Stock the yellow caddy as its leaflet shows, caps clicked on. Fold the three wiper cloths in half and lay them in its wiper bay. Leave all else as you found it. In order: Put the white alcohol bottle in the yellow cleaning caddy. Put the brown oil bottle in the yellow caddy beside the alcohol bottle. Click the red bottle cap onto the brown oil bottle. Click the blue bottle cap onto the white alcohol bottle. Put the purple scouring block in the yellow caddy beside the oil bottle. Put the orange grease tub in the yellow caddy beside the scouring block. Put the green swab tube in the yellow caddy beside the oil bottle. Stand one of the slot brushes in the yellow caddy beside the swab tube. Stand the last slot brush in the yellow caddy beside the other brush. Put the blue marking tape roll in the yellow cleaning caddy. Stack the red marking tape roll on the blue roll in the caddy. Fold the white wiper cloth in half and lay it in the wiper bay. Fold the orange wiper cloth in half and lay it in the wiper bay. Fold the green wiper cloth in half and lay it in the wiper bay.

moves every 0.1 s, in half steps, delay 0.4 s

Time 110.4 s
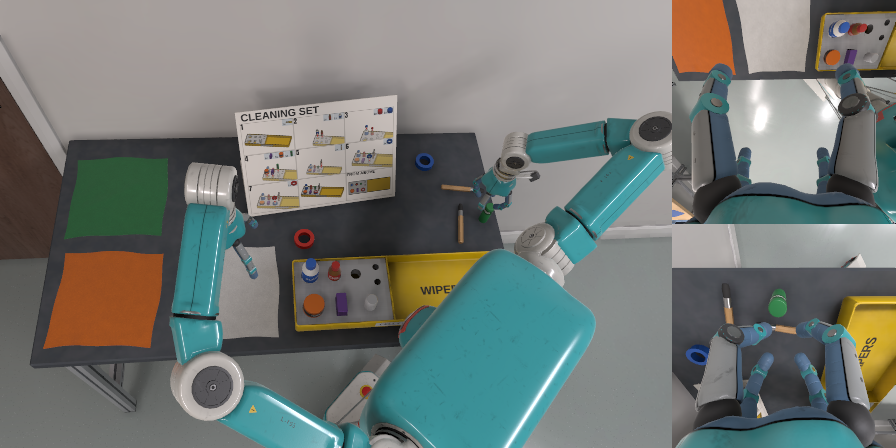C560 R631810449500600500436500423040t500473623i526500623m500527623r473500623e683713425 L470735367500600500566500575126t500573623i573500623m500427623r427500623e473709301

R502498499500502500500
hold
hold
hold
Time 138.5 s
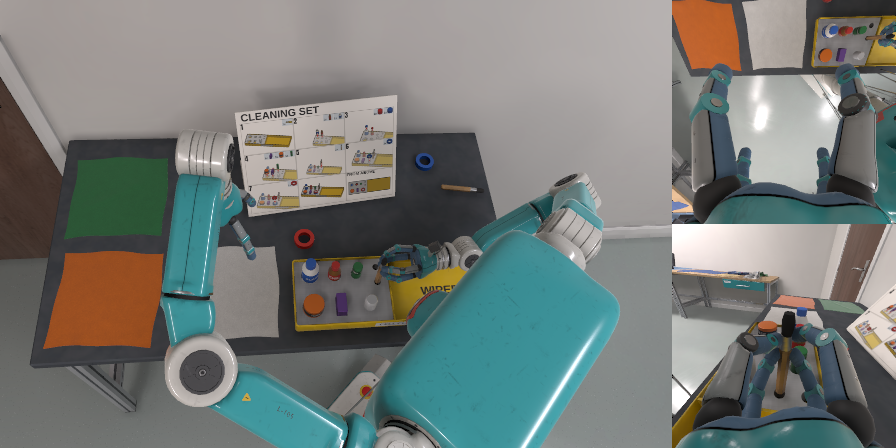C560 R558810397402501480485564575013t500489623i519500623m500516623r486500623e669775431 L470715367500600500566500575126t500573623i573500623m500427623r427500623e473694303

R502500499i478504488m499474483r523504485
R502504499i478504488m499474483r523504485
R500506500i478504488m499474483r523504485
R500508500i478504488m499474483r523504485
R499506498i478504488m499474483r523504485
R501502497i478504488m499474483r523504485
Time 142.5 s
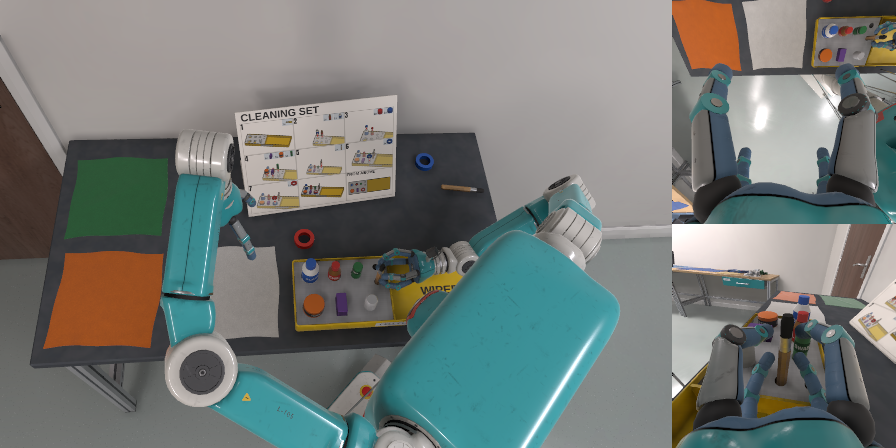C560 R558817397402501480485564575036t500476623i525500623m500525623r475500623e667778430 L470715367500600500566500575126t500573623i573500623m500427623r427500623e473694303

R526494503
R532492507
R534490506
R534492506
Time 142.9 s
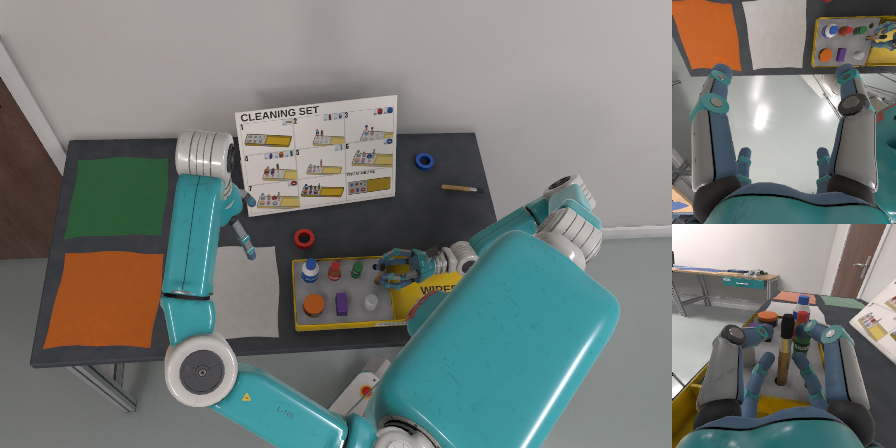C560 R559817397402501480485564575036t500476623i525500623m500525623r475500623e667777431 L470715367500600500566500575126t500573623i573500623m500427623r427500623e473694303

R527494505
R519494502
hold
R504496500
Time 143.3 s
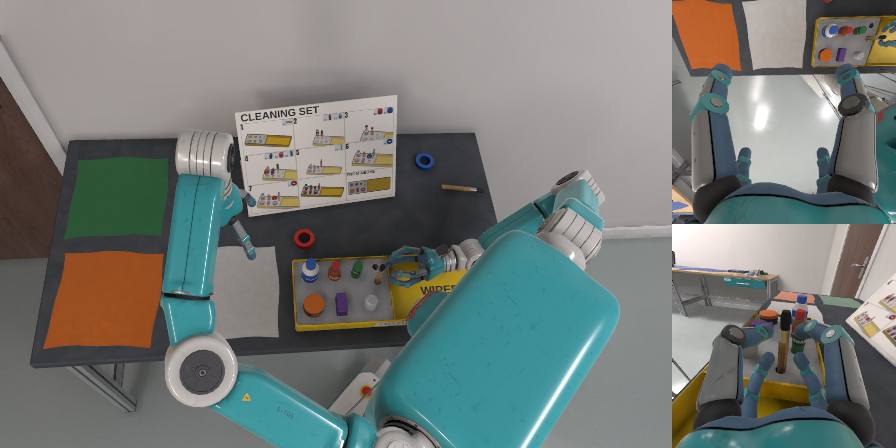C560 R565816398402501480485564575036t500476623i525500623m500525623r475500623e671773432 L470715367500600500566500575126t500573623i573500623m500427623r427500623e473694303

hold
R500498500
hold
hold
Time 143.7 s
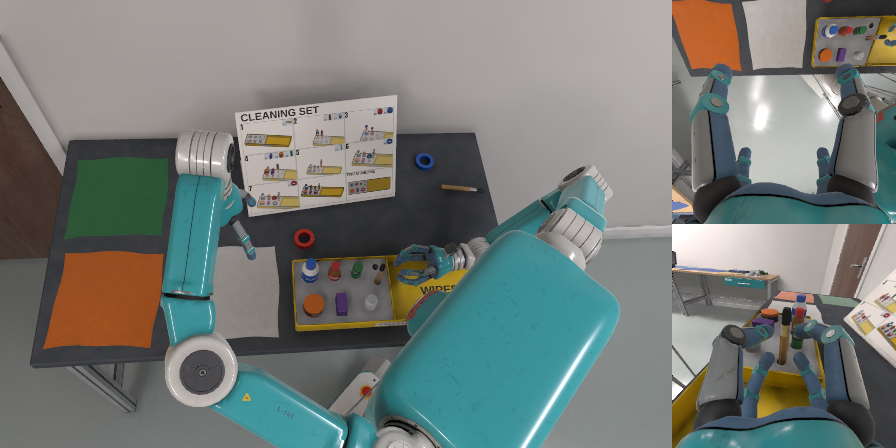C560 R569815399402501480485564575036t500476623i525500623m500525623r475500623e673770432 L470715367500600500566500575126t500573623i573500623m500427623r427500623e473694303

hold
R500498500
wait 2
R503496510496506497500
R506496522490512494500
R509496533484518490500
R512494543480524487500
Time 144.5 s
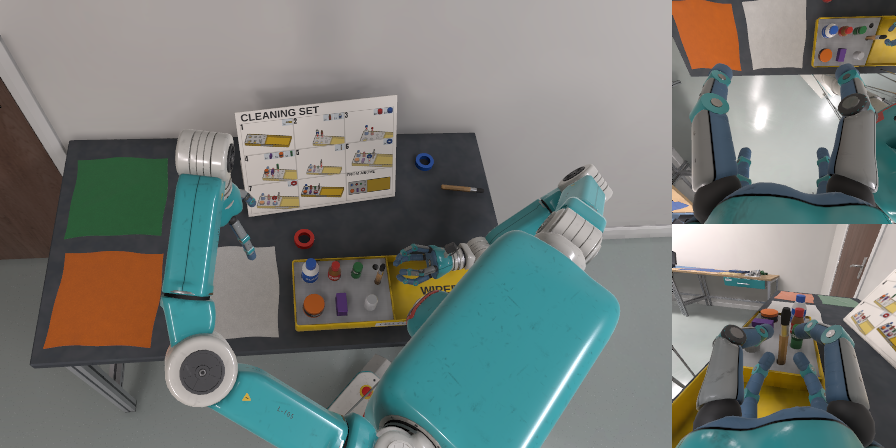C560 R569815399402501480485564575036t500476623i525500623m500525623r475500623e673770433 L470715367500600500566500575126t500573623i573500623m500427623r427500623e473694303

R514492547479526488500
R512492548479526488500
R514496547479526488500
R515498546479526488500
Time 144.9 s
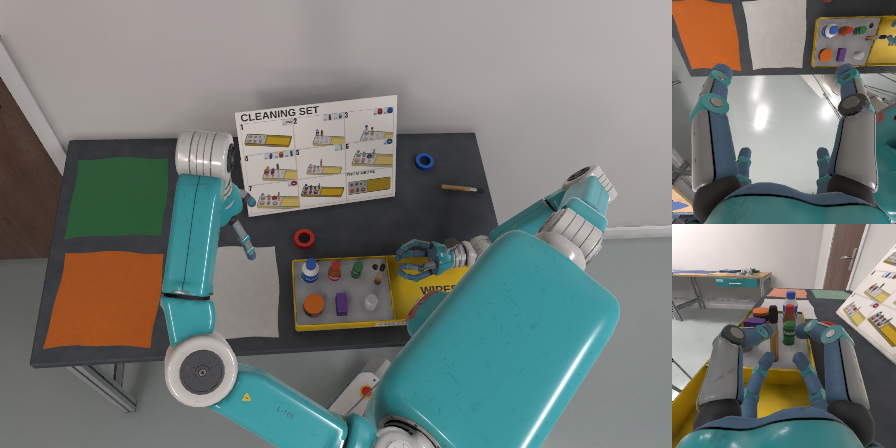C560 R570815404401504488494570571036t500476623i525500623m500525623r475500623e676768431 L470715367500600500566500575126t500573623i573500623m500427623r427500623e473694303

R515498546480528490500
R517500545480528490500
R519502544480528490500
R519502544480528490500
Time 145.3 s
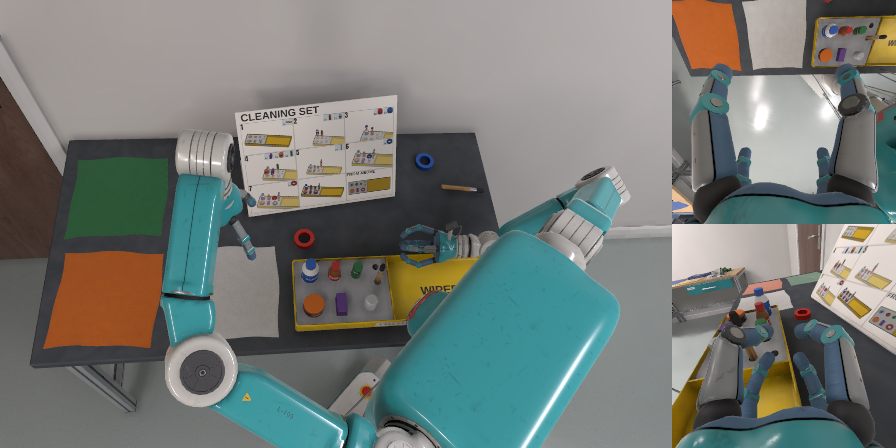C560 R573814415401513506514580558036t500476623i525500623m500525623r475500623e682765429 L470715367500600500566500575126t500573623i573500623m500427623r427500623e473694303

R521504543480528492500
R523506542482530491500
R524508541482530491500
R524508541480530492500
